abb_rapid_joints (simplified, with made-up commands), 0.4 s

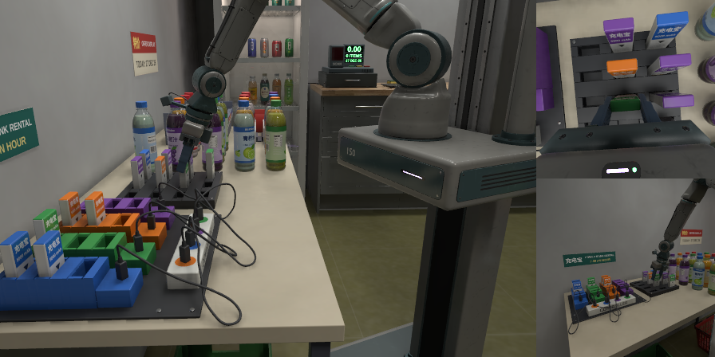R joints 54 47 20 109 -47 10 25, 506 -329 77, 32 -12 -94, -37 -93 0, 45. Torso joints 591. Base. Camera 706 685 357, -38 -87 -30, -92 40 0
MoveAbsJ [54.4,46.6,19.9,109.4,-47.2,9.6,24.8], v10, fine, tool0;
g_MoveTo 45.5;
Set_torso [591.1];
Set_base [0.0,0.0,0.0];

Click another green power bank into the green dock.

MoveAbsJ [58.0,43.7,24.6,110.0,-45.4,13.5,22.5], v50, fine, tool0;
g_MoveTo 35.5;
Set_base [0.1,0.0,0.0];
